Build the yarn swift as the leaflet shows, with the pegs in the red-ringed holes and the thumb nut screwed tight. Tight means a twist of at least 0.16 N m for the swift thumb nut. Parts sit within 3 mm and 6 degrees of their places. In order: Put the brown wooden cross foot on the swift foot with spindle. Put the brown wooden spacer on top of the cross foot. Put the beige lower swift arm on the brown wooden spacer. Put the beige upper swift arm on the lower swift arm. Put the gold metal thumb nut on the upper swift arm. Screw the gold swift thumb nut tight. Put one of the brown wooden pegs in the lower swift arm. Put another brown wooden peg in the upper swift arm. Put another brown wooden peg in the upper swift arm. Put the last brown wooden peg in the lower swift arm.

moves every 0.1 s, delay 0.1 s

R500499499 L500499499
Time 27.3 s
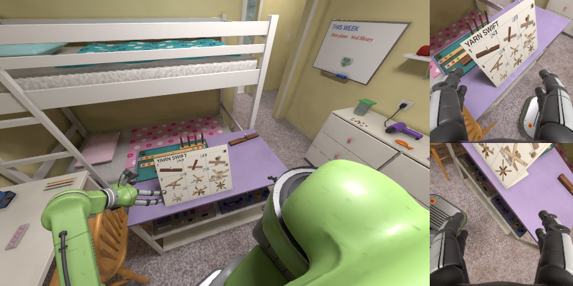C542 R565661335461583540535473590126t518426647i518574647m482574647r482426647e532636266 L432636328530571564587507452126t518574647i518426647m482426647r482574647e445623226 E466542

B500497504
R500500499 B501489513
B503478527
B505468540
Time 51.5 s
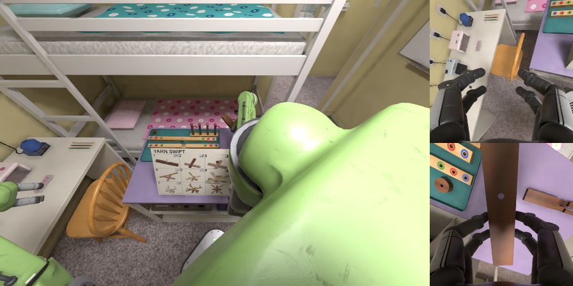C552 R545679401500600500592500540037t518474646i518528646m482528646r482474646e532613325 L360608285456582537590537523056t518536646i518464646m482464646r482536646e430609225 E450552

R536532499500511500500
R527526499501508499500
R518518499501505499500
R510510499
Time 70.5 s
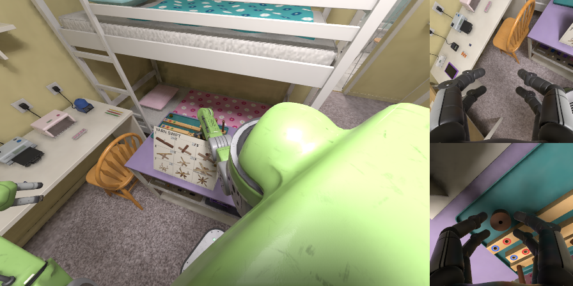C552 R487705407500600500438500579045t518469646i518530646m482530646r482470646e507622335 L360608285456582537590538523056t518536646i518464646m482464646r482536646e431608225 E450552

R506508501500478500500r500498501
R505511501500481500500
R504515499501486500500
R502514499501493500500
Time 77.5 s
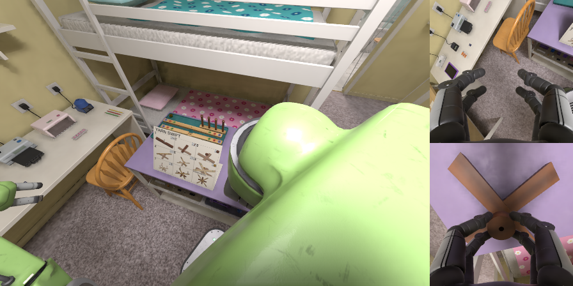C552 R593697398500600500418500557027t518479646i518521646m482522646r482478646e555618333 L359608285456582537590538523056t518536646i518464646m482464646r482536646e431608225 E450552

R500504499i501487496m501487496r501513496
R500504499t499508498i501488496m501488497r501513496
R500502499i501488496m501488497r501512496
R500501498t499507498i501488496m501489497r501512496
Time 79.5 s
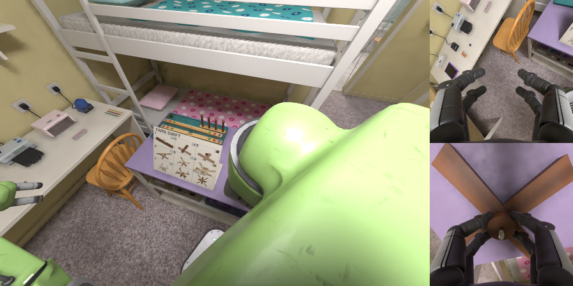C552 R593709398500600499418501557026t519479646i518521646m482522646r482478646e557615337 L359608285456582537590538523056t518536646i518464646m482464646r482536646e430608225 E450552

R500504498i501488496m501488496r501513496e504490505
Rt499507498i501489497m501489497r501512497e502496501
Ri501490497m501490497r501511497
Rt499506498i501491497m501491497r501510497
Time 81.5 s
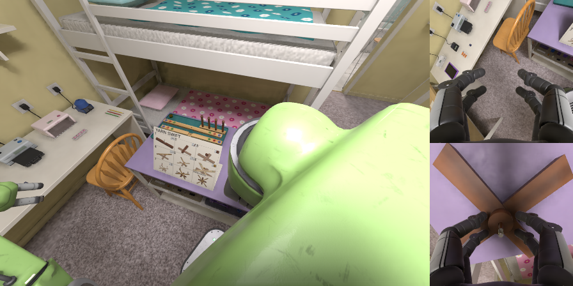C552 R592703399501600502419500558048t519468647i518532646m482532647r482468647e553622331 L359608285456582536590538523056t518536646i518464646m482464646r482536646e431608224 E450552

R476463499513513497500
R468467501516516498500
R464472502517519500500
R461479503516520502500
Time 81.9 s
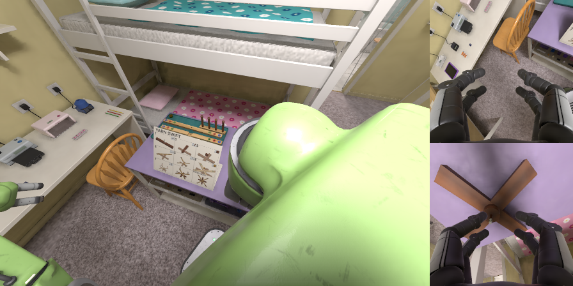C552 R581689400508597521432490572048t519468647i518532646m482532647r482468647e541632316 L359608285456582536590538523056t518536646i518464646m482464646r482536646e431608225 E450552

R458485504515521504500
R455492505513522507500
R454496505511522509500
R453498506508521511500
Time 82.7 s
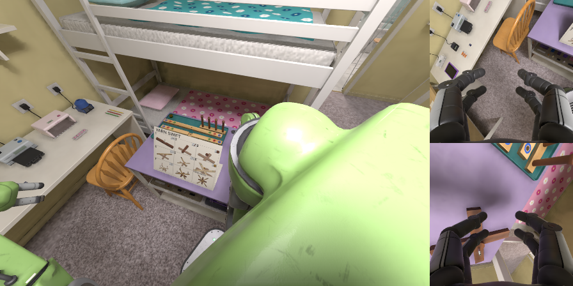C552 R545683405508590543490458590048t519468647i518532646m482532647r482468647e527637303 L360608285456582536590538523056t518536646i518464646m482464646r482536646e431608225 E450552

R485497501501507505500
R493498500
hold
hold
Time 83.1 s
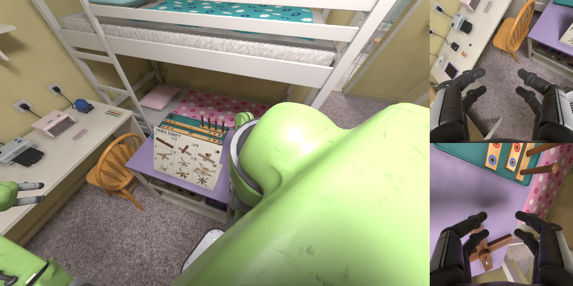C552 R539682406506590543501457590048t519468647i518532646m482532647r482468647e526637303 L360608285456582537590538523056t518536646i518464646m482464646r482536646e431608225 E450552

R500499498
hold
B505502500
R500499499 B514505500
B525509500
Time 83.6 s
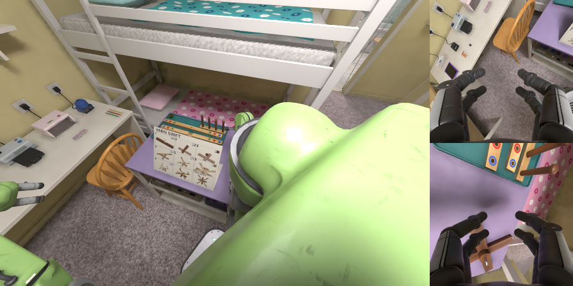C552 R539682406506590543500457590048t519468647i518532646m482532647r482468647e525637303 L359608285456582537590538523056t518536646i518464646m482464646r482536646e430608225 E450552

B534512500
B542514500
L495503501 B548517499
B552518499
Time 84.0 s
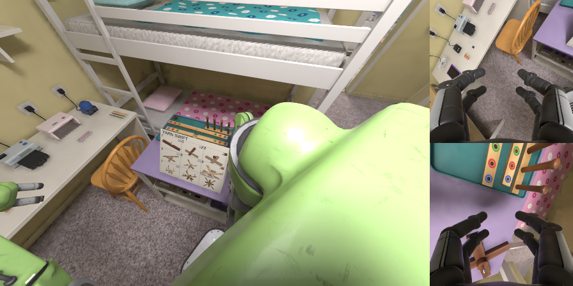C552 R538682406505590543500456590048t519468647i518532646m482532647r482468647e524637304 L359608285456582537590538523056t518536646i518464646m482464646r482536646e430608225 E450552

B555519500
B554519500
B552518500
B548517500
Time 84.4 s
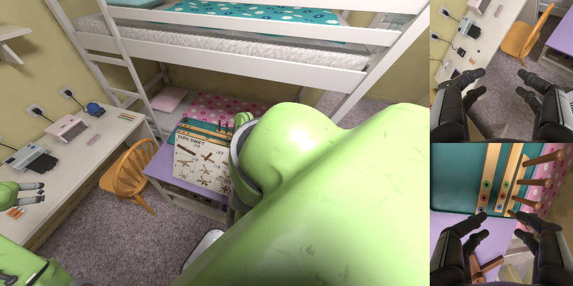C552 R539682406506590543500457590048t519468647i518532646m482532647r482468647e524637304 L360609285456582536590538523056t518536646i518464646m482464646r482536646e429608225 E450552

B542515500
B534512500
B526509500
B516505500
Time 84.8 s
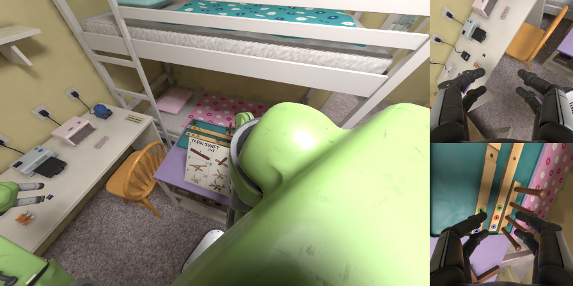C552 R540682406506590543500457590048t519468647i518532646m482532647r482468647e528637303 L361609285456582536590538523056t518536646i518464646m482464646r482536646e433608224 E450552

hold
hold
hold
hold
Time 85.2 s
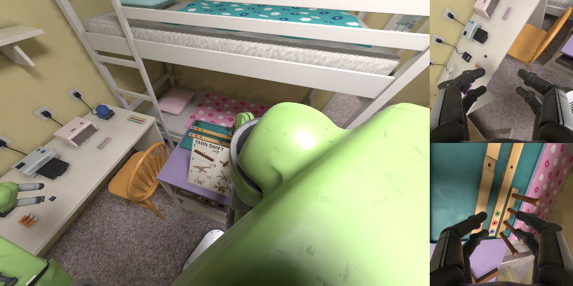C552 R540682406506590543500457590048t519468647i518532646m482532647r482468647e527637302 L361608285456582537590538523056t518536646i518464646m482464646r482536646e433608224 E450552

hold
hold
hold
hold
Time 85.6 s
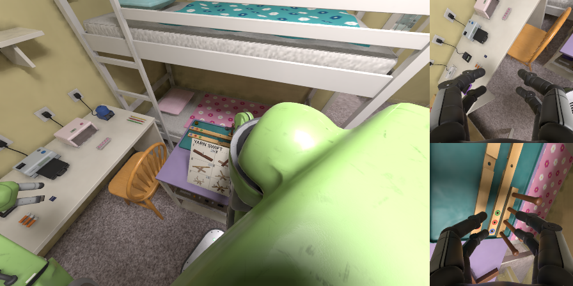C552 R539682406506590543500457590048t519468647i518532646m482532647r482468647e526637303 L360609285456582536590538523056t518536646i518464646m482464646r482536646e431608225 E450552

hold
hold
R497503500498502501500
R492507501496504502500
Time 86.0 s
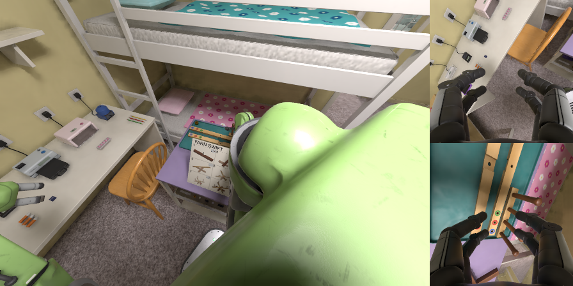C552 R539682406506590543500457590048t519468647i518532646m482532647r482468647e526637303 L360608285456582537590538523056t518536646i518464646m482464646r482536646e431608225 E450552

R485514503492507504500
R480520505489510506500
R476526507484512507500
R475530507481513506500
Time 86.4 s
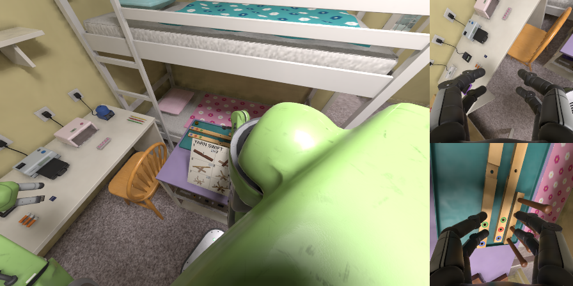C552 R533688408504594533511467594048t519468647i518532646m482532647r482468647e525635310 L360609285456582537590538523056t518536646i518464646m482464646r482536646e431608225 E450552

R477527507482512505500
R481524505485511504500
R488517503489508502500
R493511500493504501500
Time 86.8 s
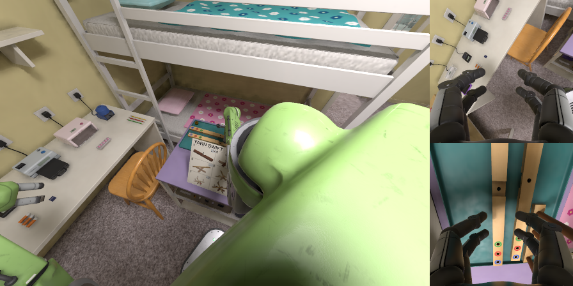C552 R523702410501600504532496595048t519468647i518532646m482532647r482468647e522624332 L360608285456582537590538523056t518536646i518464646m482464646r482536646e431608224 E450552

R496504499
R499500498
hold
hold
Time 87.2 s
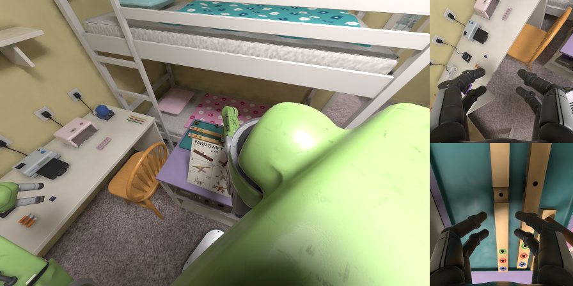C552 R522704410500600500534500594048t519468647i518532646m482532647r482468647e522622335 L360608285456582537590538523056t518536646i518464646m482464646r482536646e431608224 E450552

hold
hold
hold
R500503499500501500500t500503500i500498500m500497500r500503500
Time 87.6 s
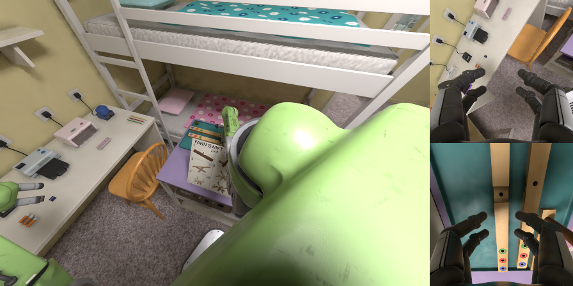C552 R522704410500600500534500594048t519468647i518532646m482532647r482468647e522622335 L360608285456582537590538523056t518536646i518464646m482464646r482536646e431608224 E450552

R500508499t500504499i500495499m500494499r500506499
R500513498t500514496i500480495m500479494r500521494
R500516499t500502500i500498500m500497500r500503500
R500516499t500496502i500504502m500505502r500495502
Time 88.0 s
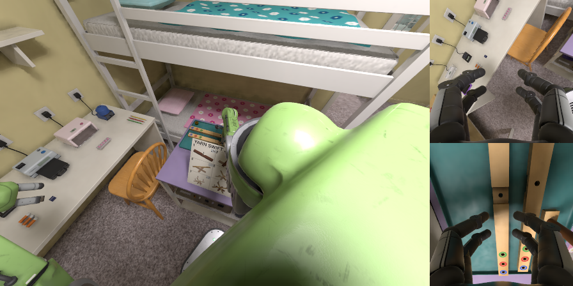C552 R522708410500600500534500594034t519475645i518525645m482524645r482476645e522622336 L360608285456582537590538523056t518536646i518464646m482464646r482536646e431608224 E450552

R500513499
R500511499m500505501r500495501
R500508499
R501504498
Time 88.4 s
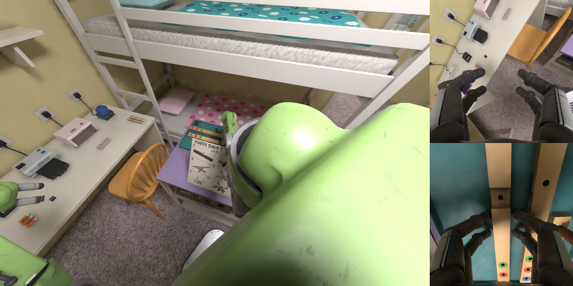C552 R522715410500600500534500594042t519471647i518528647m482528647r482472647e522622339 L360608285456582537590538523056t518536646i518464646m482464646r482536646e431608224 E450552

hold
R500499498
hold
hold
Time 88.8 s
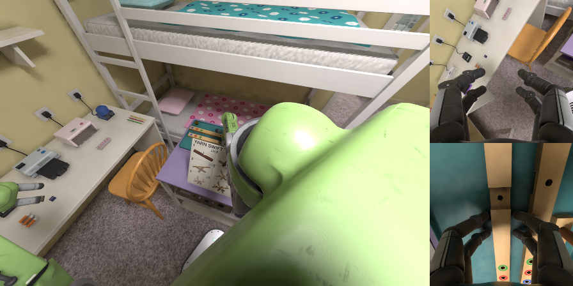C552 R522716410500600500534500594042t519471647i518529647m482529647r482471647e522622339 L360608285456582537590538523056t518536646i518464646m482464646r482536646e431608224 E450552

hold
hold
R500500499m500501500
Rr500499500
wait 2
Rt500506500i500495500m500495500r500505500
hold
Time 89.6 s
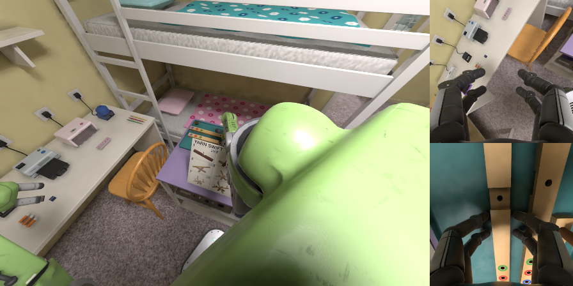C552 R522716411500600500534500594041t519471647i518528647m482529647r482471647e522622340 L360608285456582537590538523056t518536646i518464646m482464646r482536646e431608225 E450552

Rt500506500i500495500m500495500r500505500
Rt500506500i500495500m500495500r500505500
Ri500495500m500495500r500505500
R500500499t500507497i500492497m500492497r500508497
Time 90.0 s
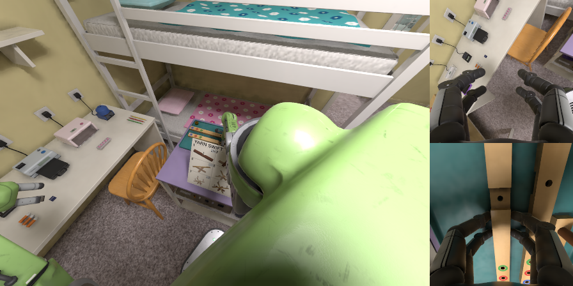C552 R522716411500600500534500594029t519477648i518522647m482523647r482477647e522622340 L360608285456582537590538523056t518536646i518464646m482464646r482536646e431608225 E450552

Rt500519492i500474489m500474489r500525489
Rt500529486i500462480m500462480r500537480
R500499499t500529486i500461479m500461479r500538480
Rt500529485i500460477m500460477r500539478
R500496498m500460478r500538479
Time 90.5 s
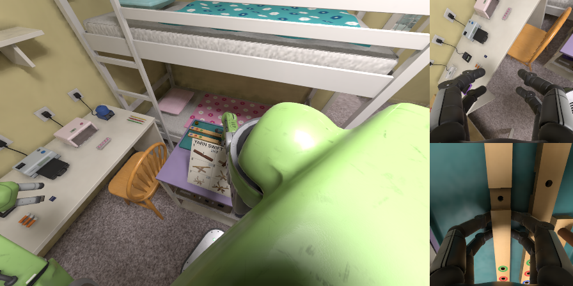C552 R522716411500600500534500594025t519479646i518521646m482521646r482480645e522622340 L360608285456582537590538523056t518536646i518464646m482464646r482536646e431608224 E450552

R500491498
R500484499m500460477r500539478
R500477499
R500469499t500529485i500459476m500459477
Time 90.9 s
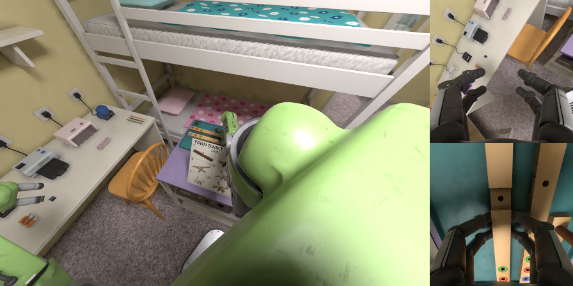C552 R522712410500600500534500594025t519480646i518521646m482521646r482480645e522622337 L360608285456582536590538523056t518536646i518464646m482464646r482536646e431608224 E450552

R500463499
R500465499
R501473498
R501483499
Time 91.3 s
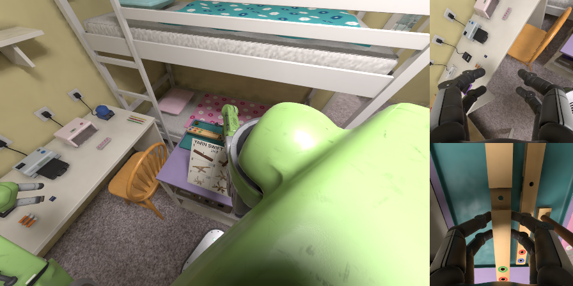C552 R521698411500600500534499594025t519480646i518521646m482521646r482480645e522621334 L360608285456582537590538523056t518536646i518464646m482464646r482536646e431608224 E450552

R500492499
hold
hold
hold
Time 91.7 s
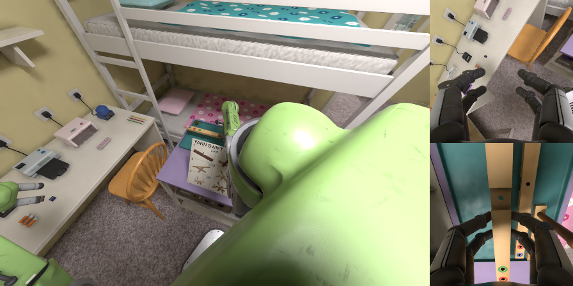C552 R521696410500600500534500594025t519480646i518521646m482521646r482480645e522620334 L360608285456582537590538523056t518536646i518464646m482464646r482536646e431608224 E450552

R500494498500503501500
R500489498500506501500
R500482497501510500500
R499475497501515500500e499497496
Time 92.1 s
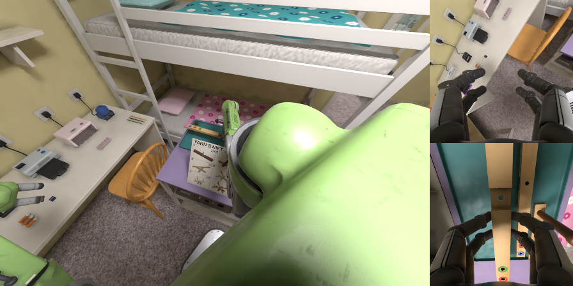C552 R522693410500600500540500592025t519480646i518521646m482521646r482480645e522619333 L360608285456582537590538523056t518536646i518464646m482464646r482536646e431608224 E450552

R498468497500520501500
R498463498500523501500
R498461502500524500500
R498463505500524500500
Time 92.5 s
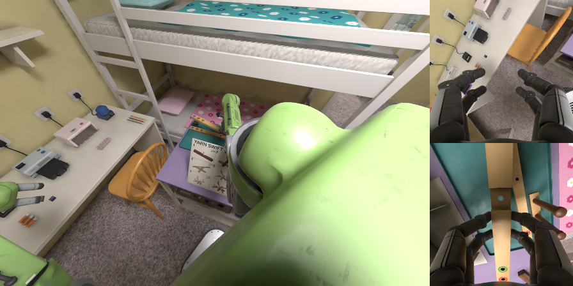C552 R521680410500600501565499576025t519480646i518521646m482521646r482480645e522614332 L360608285456582537590538523056t518536646i518464646m482464646r482536646e431608224 E450552

R498467507499522500500
R498473508499518501500
R498480506500513501500
R499486503500508500500
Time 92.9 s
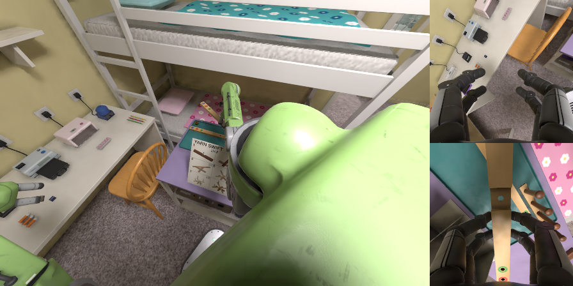C552 R520667414500600500585500553025t519480646i518521646m482521646r482480645e521606336 L360608285456582537590538523056t518536646i518464646m482464646r482536646e431608224 E450552

R500492500
hold
hold
hold
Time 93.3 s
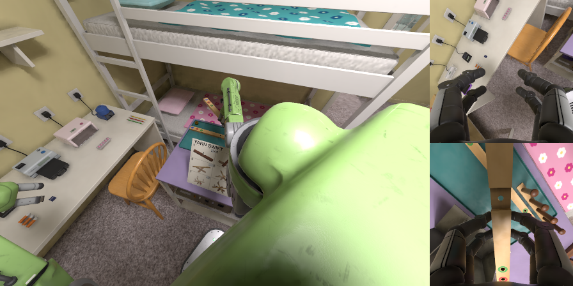C552 R520665414500600500587500549025t519480646i518521646m482521646r482480645e521605337 L360608285456582537590538523056t518536646i518464646m482464646r482536646e431608224 E450552

B500500499
B497499492
B491496480
B484493465
R504498498501501501500 B478491452
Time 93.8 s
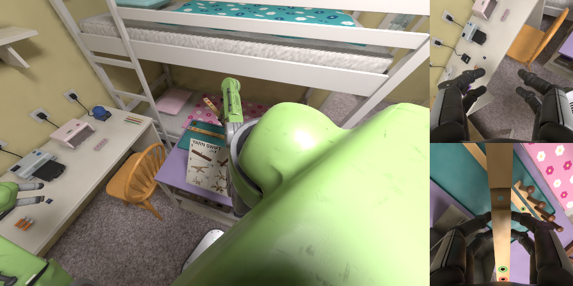C552 R521665414501600500587500549025t519480646i518521646m482521646r482480645e523605337 L360609285456582537590537523056t518536646i518464646m482464646r482536646e433608224 E450552

B472490440
B468489432
B467488428
B467488426
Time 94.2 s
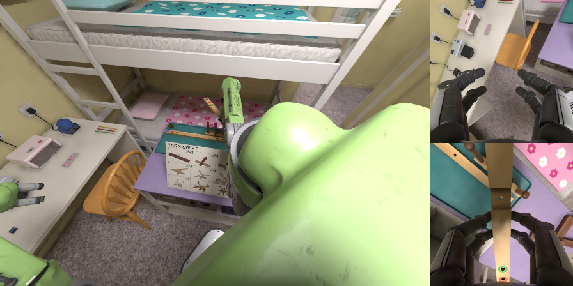C552 R520665414500600500587500549025t519480646i518521646m482521646r482480645e526605335 L360608284456582536590538523056t518536646i518464646m482464646r482536646e433608225 E450552

B467488428
B469489432
B473490440
B478491450
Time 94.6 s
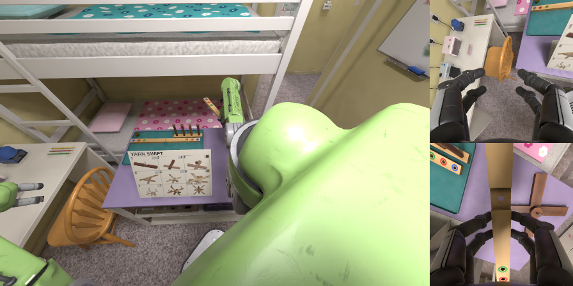C552 R519665414500600500587500549025t519480646i518521646m482521646r482480645e524605336 L359608285456582536590538523056t518536646i518464646m482464646r482536646e432608225 E450552

B483493463
B490496478
hold
hold
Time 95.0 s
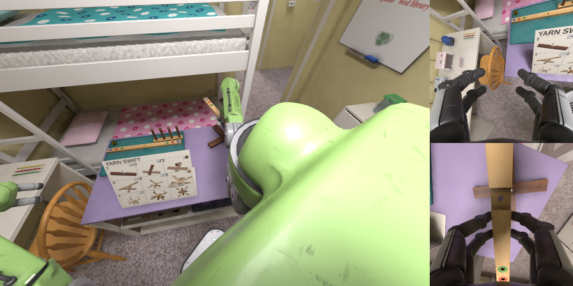C552 R518665414499600500587501549025t519480646i518521646m482521646r482480645e519605337 L359608285456582536589538523056t518536646i518464646m482464646r482536646e429608224 E450552

hold
hold
Rt499529486i500458475m500459476
hold
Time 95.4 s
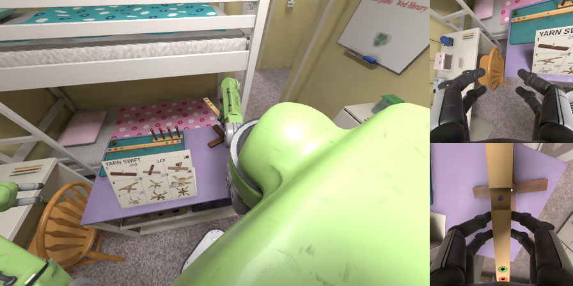C552 R520665414500600500587500549025t519480646i518521646m482521646r482480645e522605337 L360609285456582536590538523056t518536646i518464646m482464646r482536646e432608224 E450552

hold
R500498498
hold
hold
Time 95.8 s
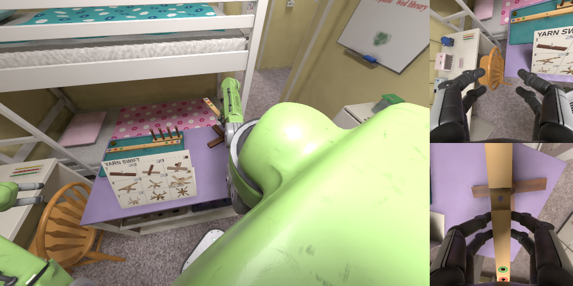C552 R519665414500600500587500549025t518480646i518521646m482521646r482480645e521605337 L360608285456582537590538523056t518536646i518464646m482464646r482536646e431608224 E450552

R499501499500503500500
R499504500501507500500
R498508501501513500500
R496512502501518500500
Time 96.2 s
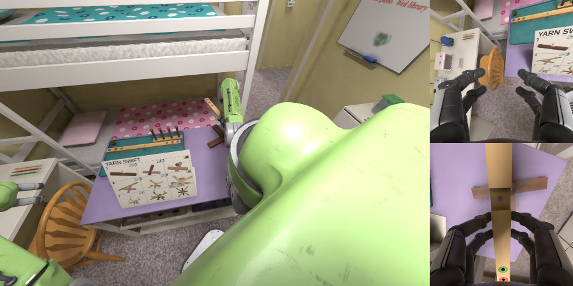C552 R519667415500600500591500542025t518480646i518521646m482521646r482480645e521605337 L360608285456582537590538523056t518536646i518464646m482464646r482536646e431608224 E450552

R493517503501524500500
R492522503500527500500
R492528503501527500500e496508508 Le499499501
R493534503501525500500
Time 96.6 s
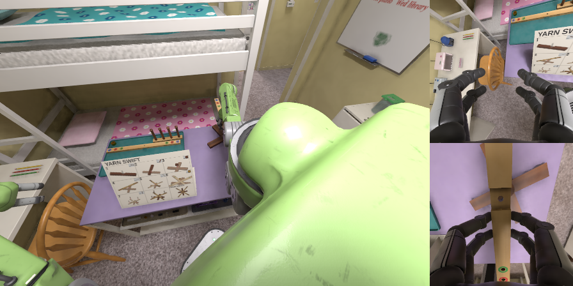C552 R516676417500600500600500508025t518480646i518521646m482521646r482480645e519606340 L360608285456582537590538523056t518536646i518464646m482464646r482536646e431608224 E450552

R496537501501519500500
R497533501501512500500
R498526499501506500500
R499516499502503500500
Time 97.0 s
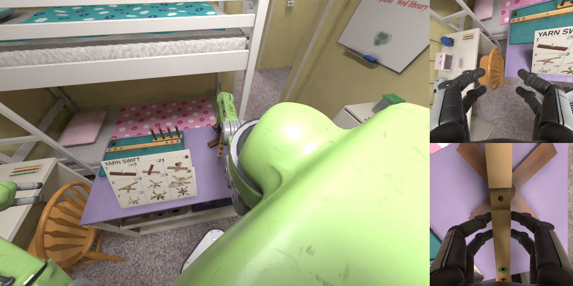C552 R515689418500600499599500484025t518480646i518521646m482521646r482480645e519608343 L360608285456582537590538523056t518536646i518464646m482464646r482536646e431607224 E450552

R500507499
hold
hold
hold
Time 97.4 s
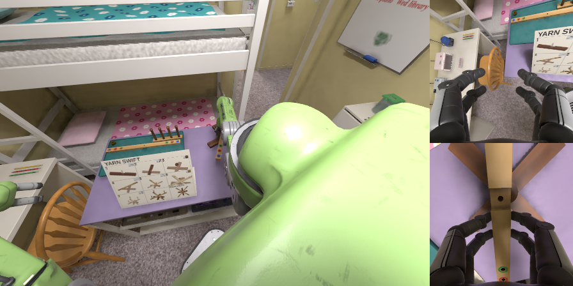C552 R514694418500600500598500482025t518480646i518521646m482521646r482480645e519610343 L360608285456582537590538523056t518536646i518464646m482464646r482536646e431607224 E450552

Re500505501
hold
hold
hold
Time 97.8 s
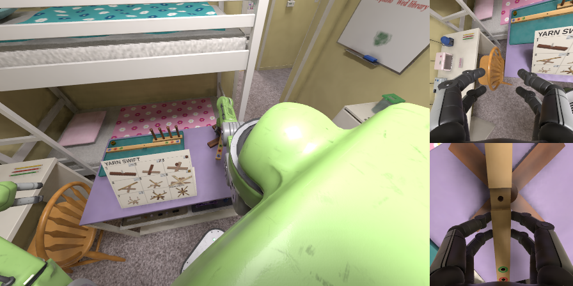C552 R514694418500600500598500482025t518480646i518521646m482521646r482480645e519610343 L360608285456582537590538523056t518536646i518464646m482464646r482536646e431607224 E450552

Rt501529486r500538479
hold
R501497498
hold
R500498498
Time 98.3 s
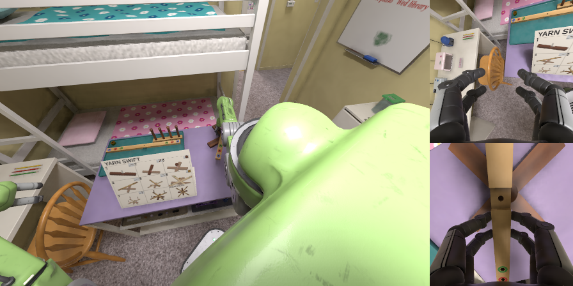C552 R515694418500600500598500482025t519480646i518521646m482521646r482480645e519611343 L360608285456582537590538523056t518536646i518464646m482464646r482536646e431607224 E450552

hold
hold
R503500498
R506502498
R508503498
